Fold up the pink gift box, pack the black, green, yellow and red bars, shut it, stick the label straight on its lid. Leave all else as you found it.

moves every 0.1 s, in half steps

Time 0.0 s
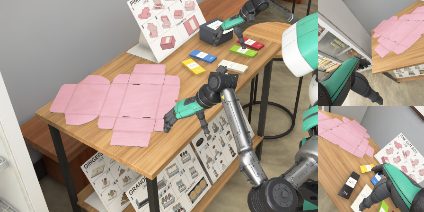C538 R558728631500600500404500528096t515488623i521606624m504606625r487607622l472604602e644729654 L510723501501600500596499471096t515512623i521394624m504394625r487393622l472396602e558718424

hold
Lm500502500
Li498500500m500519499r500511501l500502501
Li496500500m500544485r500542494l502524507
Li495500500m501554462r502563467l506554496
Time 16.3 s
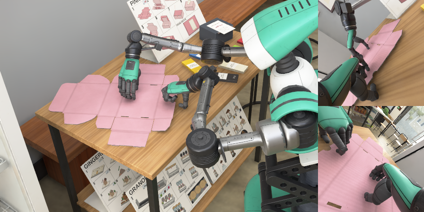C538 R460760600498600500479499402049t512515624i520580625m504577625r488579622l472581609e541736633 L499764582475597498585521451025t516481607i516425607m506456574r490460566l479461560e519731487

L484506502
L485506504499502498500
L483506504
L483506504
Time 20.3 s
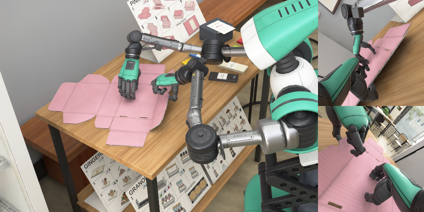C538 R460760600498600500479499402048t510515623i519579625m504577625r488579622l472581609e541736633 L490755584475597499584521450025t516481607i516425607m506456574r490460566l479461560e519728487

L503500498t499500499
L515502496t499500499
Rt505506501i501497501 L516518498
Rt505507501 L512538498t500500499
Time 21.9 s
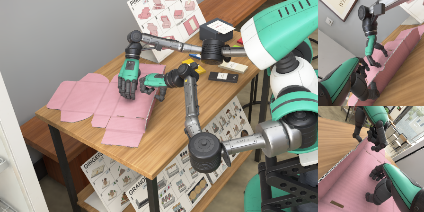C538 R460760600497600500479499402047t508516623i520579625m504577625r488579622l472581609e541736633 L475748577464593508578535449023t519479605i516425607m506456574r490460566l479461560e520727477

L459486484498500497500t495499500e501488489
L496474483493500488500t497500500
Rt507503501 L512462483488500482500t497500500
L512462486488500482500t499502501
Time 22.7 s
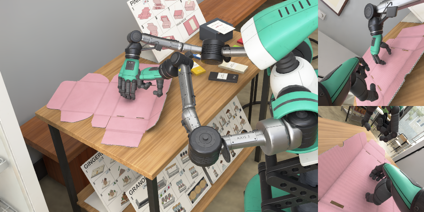C538 R460760600497600500479499402047t508516623i520579624m504577625r488579622l472581609e541736632 L476739572475597500582521447025t516481606i516425607m506456574r490460566l479461560e520720477

hold
Rt507503501
Rt507504501 L493506503
Ri501498501 L491508505
L490510503
Rt507504501m500500501
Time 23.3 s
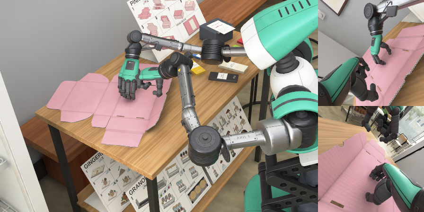C538 R460760600497600500479499402047t508516623i520579625m504577625r488579622l472581609e541736632 L476740572475597500582521446025t516481606i516425607m506456574r490460566l479461560e520721477

hold
hold
L528514500502508503500
Rt507503501 L560526498503514507500
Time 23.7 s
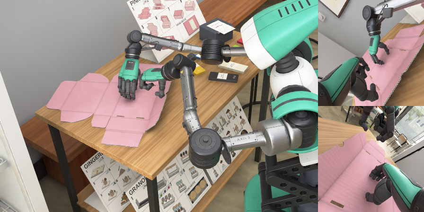C538 R460760600497600499479499402047t508516623i520579625m504577625r488579622l472581609e541736632 L481741572473596502579523444025t516481606i516425607m506456574r490460566l479461560e520721476

Rt507502501i501499500 L563552498503510507500e508524468
L545570505502504503500
Rt507502501m500501500 L510566512503500500500
Rt507501501 L477544516
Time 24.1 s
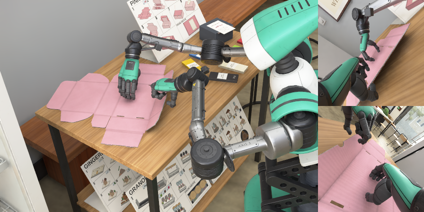C538 R460760600497600500479499402047t508516623i520579625m504577625r488579622l472581609e541736633 L488753573470595505577527442025t516481606i516425607m506456574r490460566l479461560e521728472

L457512517502500503500
Rt507502501 L447488514504502505500
Rt507503501 L435476511506500508500
Ri501498501 L425480509506500508500e498490507
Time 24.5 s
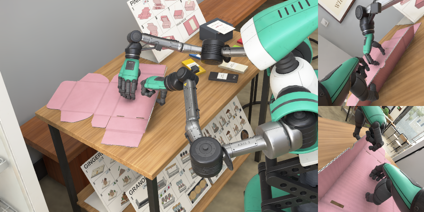C538 R460760600497600500479499402047t508516623i520579625m504577625r488579622l472581609e541736633 L477749576466594509575533443026t517482607i516425607m506456574r490460566l479461560e521728474

Rt507504501 L421494504507500509500e501496502
L429502501507500509500e502504499
L468496495499500498500
Rt507503501 L512482493489500486500
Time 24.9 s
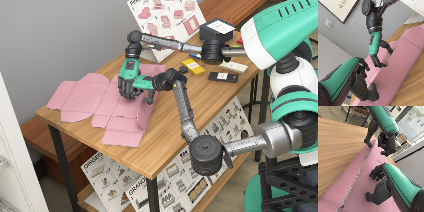C538 R460760600497600500479499402047t508516623i520579625m504578625r488579622l472581609e541736632 L468747575464593510575535444026t517482607i516425607m506456574r490460566l479461560e521727474

L535464495484500480500t498499499
Rt507503501 L538460500485500478500t498499499
Rt507502501i501499500 L524476501490500485500t499499500
L507496502t500500501
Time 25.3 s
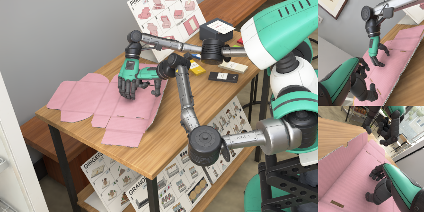C538 R460760600497600500479499402047t508516623i520579625m504578625r488579622l472581609e541736632 L475740574475597502578521441025t515481606i516425607m506456574r490460566l479461560e520720478

L497504502
Rt507503501
Rt507504501i501498501 L497506502499498498500t501500500
L509512505498486494500i500501500
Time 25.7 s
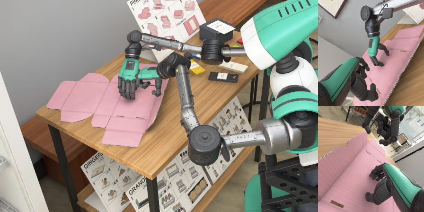C538 R460760600497600500479499402047t508516623i520579625m504577625r488579622l472581609e541736632 L476740574476597500579520443025t516481607i516425607m506456574r490460566l479461560e519720478

L523520510497474487500
L531524513496468485500t500497499i500503499m500500499r500499499l500500499e494490541
Rt507503500 L531526513495466484500t500498499i500501500m499500500r500499500l499500500e495488542
Rt507502501i501499500 L532526511495466484500i500502500m500500499l500500499
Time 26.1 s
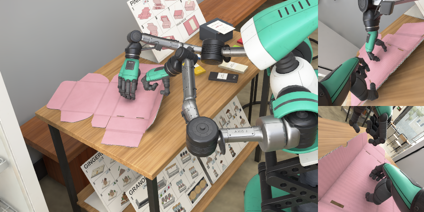C538 R460760600497600500479499402047t508516623i520579625m504578625r488579622l472581609e541736632 L483744576485599494591511460023t516480606i517427607m506456574r490460566l479461559e518719486

L529524510496468485500m500500501l500500501
L517526509496474488500i500502500m501500500l501500500
R501546504t507503501 L506530508497482490500t501495499i501505498m500500498r500500497l500500498
R499540511501502494500t507504501i501498501m500499500 L493532508t500497501i500503501m500500501r500501500l501500500
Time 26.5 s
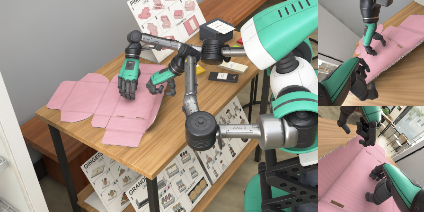C538 R460760600498600500479499402047t508516623i520579625m504578625r488579622l472581609e541736632 L488749577496599490598502479018t517477605i517431606m506456573r490459565l479461558e518720493

R497532518499504493500 L485532507t500498500i500501500m500500501l500500501
R493522523499506493500 L481530505t501495499i501505499m500500498r500500499l500500499
R492514525502508493500t506500501 L483528504t501497500i501504500m500499500r500500501l500500501
R493506526502508496500t504496501 L490518503t500497501i500504501m500500501r500500501l500500501
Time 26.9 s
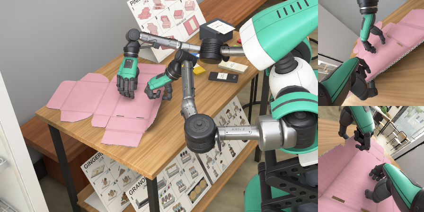C538 R459760604501600500475500403043t514522624i521582626m504577625r488579622l472581609e540734632 L485755578496599490598501479012t517473606i518435607m506456573r490460566l479461559e518722493

R493500523502508496500m500501501 L494508502t500503501i500503501l500500501
R497498515t500496500m500501500 Li500504500
R498498504t500496500i500499500m500501500 Lt500503500i501505500
Li501505500
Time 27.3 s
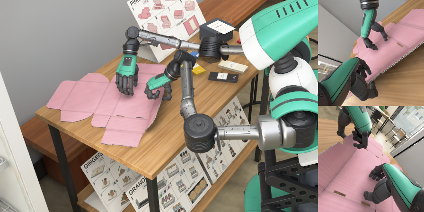C538 R458759607503600500472501404046t515517624i521577626m504578625r488579622l472581609e540733632 L485755578496599490598501479013t517476606i518440608m506457574r490460566l479461560e518722494

Li501505500
Li500505500
Li500505500
R500498500 L500498500i500505500
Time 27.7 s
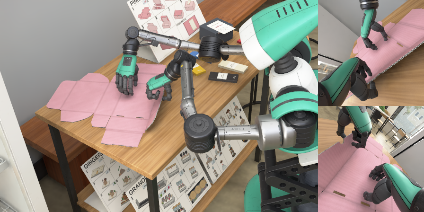C538 R458759607502600500472501404047t515516624i521578626m504578625r488579622l472581609e540732632 L485755578496599490598501479010t517476606i519446608m506457574r490460566l479461560e518722494

Lt500498499i500501499
Lt500493498i501504497m500500498r500500498l500500498
R502496499500500503500 L504504499t500495500i500502500m499500500r499500500l501500500
R502486496 L506502498t500499500i500500501m500500501
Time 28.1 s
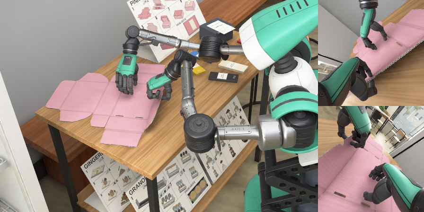C538 R458758607501600500472500404047t515516624i521578626m504578625r488579622l472581609e540732633 L485755578496599490598501479003t517471606i519449607m506457574r490460566l479461559e518722494

R502484496500500503500 L505502496500498500500t501495499i501505498m500500499r500499499l500500499
R500492497 Lt501490496i502510494m500500497r500500497l500500497
Lt501487495i502511493
Li502511493m500500497r500500497l501499497
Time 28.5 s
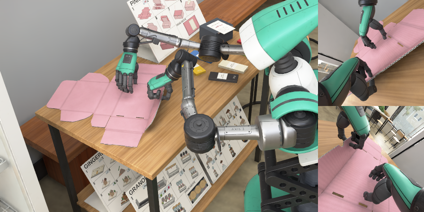C538 R458756606500600500472500404047t515516624i521578626m504578625r488579622l472581609e540732633 L485755578496599490598502480000t518468607i520449606m506457571r490460563l479461557e518722493

Lt501488493i503513492m500500497r500500497
Lm500500497l501499498
R501502494 L502504496i503513493m500500497r500500497l500500498
R500502472500498500500 L503504475500498500500
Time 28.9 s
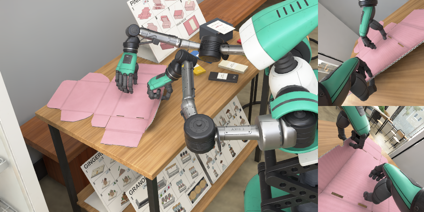C538 R458756605500600500472500404047t515516624i521578626m504578625r488579622l472581609e540732633 L485754577496599490598502480000t518467607i519449606m506457567r490460560l479460554e518722493

R500500449500496500500 L505504452499494498500m500500497r500499497l500500498
R500500439500496500500 L504504441499492498500
R500502439500496500500 L504506441499492498500m500500497r500499498l500499498
R501502440500496500500 L505506442500492497500
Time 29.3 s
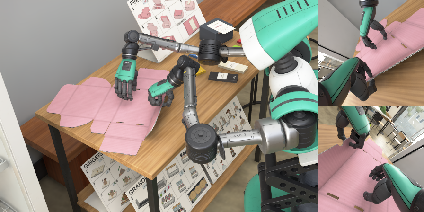C538 R458756593500600500475500403047t515516624i521578626m504578625r488579622l472581609e539734629 L486755566496599490599503485000t518467608i519450606m506456564r490459557l478459552e519724484

R501500440 L504506441500492497500e507502451
R501500440500496500500 L503504439499492498500t500488491i502512494m500498499r500498499l500499500e508498450
R500502439 L504504441499492498500
R500500439498496501500 L505506442498492497500
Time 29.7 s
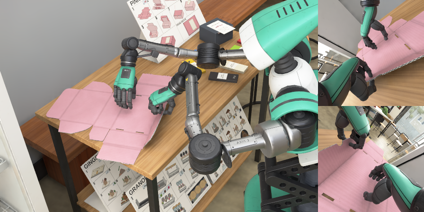C538 R458756580500600500478500403047t515516624i521578626m504578625r488579622l472581609e537734623 L487755554496599490599503490000t517467608i520450606m506455563r490457556l478458551e521724473

R500500446498496501500 L505506445498492497500
R501500469 L504506466
R500500490 L502504486
R500502500500500500500 L500504497
